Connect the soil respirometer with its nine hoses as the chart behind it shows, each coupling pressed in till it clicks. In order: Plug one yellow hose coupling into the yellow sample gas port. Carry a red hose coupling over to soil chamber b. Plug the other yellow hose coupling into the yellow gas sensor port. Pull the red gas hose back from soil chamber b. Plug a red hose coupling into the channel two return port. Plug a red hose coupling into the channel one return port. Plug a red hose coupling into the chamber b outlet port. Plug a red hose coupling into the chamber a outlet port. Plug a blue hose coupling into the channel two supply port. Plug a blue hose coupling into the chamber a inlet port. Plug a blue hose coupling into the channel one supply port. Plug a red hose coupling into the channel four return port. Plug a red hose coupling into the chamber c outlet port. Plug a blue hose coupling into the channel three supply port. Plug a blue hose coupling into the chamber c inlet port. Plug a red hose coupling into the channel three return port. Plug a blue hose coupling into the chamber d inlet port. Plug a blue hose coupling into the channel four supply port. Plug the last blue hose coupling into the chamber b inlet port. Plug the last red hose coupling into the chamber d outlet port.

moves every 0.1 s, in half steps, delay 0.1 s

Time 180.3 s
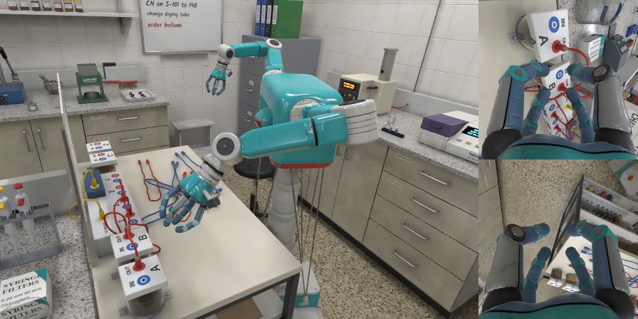C526 R469602660471596498509501400034t500476624i524500623m500524623r476500623e546550698 L467612398441575469480449416035t500524623i523500623m500476623r476500624e569555413

L507480586501520490500
L493494604503524488500
L484504617503526488500
L479510627503528488500
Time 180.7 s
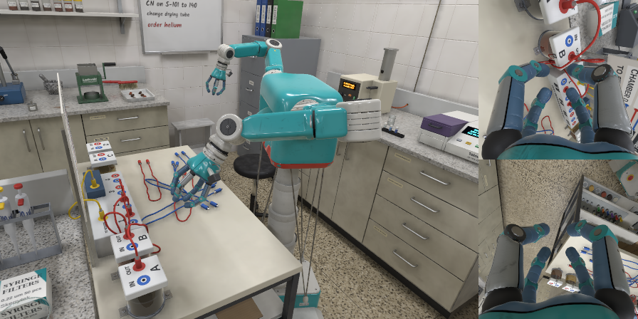C526 R469602660471596498509501400034t500476624i524500623m500524623r476500623e546550698 L467610420443580479462452421035t500524623i523500623m500476623r476500624e567555413

L478512632503528490500
L476512632505528491500
L478510632505530491500e416500504
L478510632503530494500
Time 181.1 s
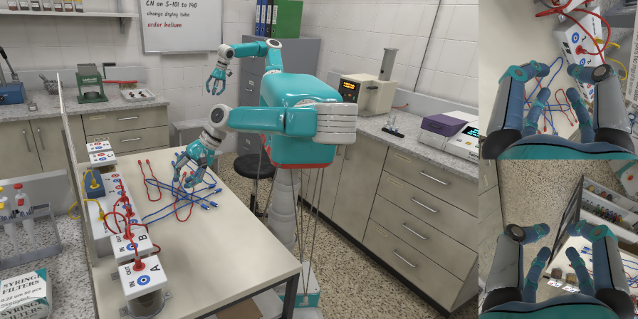C526 R469602660471596498509501400034t500476624i524500623m500524623r476500623e546550698 L462613449447584493442457430035t500524623i523500623m500476623r476500624e551556413

L478508634503530496500
L478512634505530495500
L478512630505528495500e397504531
L478512632506528497500e396502541
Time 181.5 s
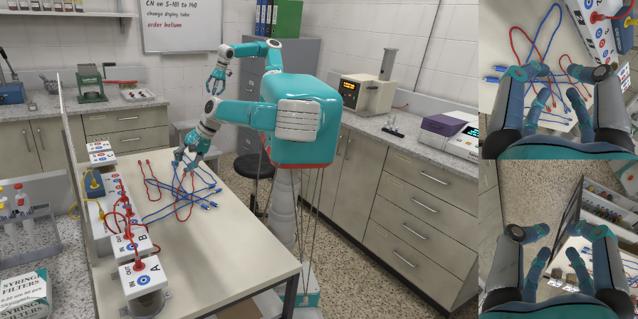C526 R469602660471596498509501400034t500476624i524500623m500524623r476500623e546551698 L458616477450586506427461444035t500524623i523500623m500476623r476500624e530556418

L478510634504530498500
L478510634504530500500
L478510632506530501500
L480510631506530501500e414514569
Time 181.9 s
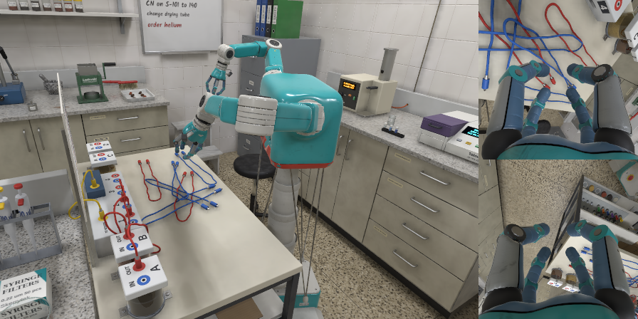C526 R469602660471596498509501400034t500476624i524500623m500524623r476500623e546551698 L454619507453586519416463460035t500524623i523500623m500476623r476500624e508559430

L480510631506530503500e421512576
L478510632506530503500e426518584
L478510630507528505500e434524585
L480508631507528507500e441526590
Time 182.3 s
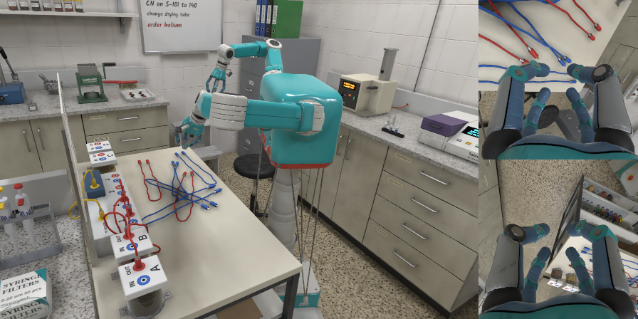C526 R469602660471596498509501400034t500476624i524500623m500524623r476500623e546551698 L450622535457584533410463478035t500524623i523500623m500476623r476500624e492563449

L480510631507528507500e449528591
L479516625507528507500e458532588
L480526619507528509500e466536587
L483542611507524509500e473546588
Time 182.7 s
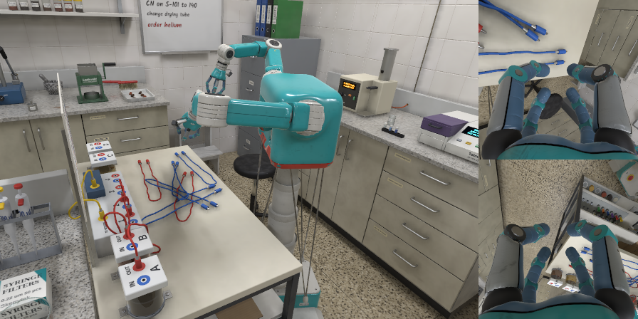C526 R469603660471596498509501400034t500476624i524500623m500524623r476500623e546551698 L446626563461580545409459495035t500524623i523500623m500476623r476500624e482569469

Re500498500 L484558603507520507500e480556585
L486566584505514505500e489558572
L490566564504508503500e495554559
L495550541502504502500
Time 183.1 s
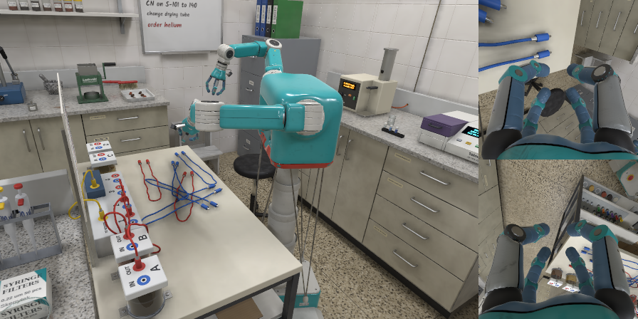C526 R469603660471596498509501400034t500476624i524500623m500524623r476500623e546551698 L443639582464577552410456504034t500524623i523500623m500476623r476500624e480581485

L497530525
L499512510
L500502502
hold
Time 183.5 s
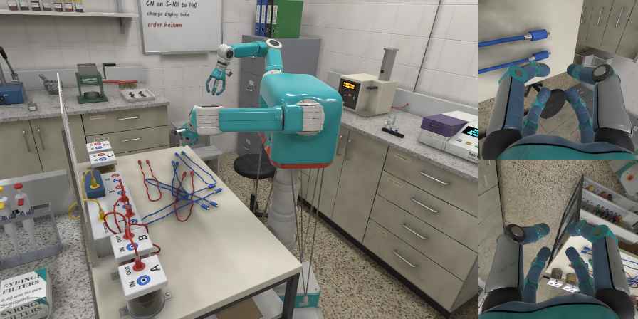C526 R469602660471596498509501400034t500476624i524500623m500524623r476500623e546551698 L443644586464577553411456505034t500524623i523500623m500476623r476500624e480584489

hold
L498508502500498502500
L493522507500496502500
L487540512500494500500
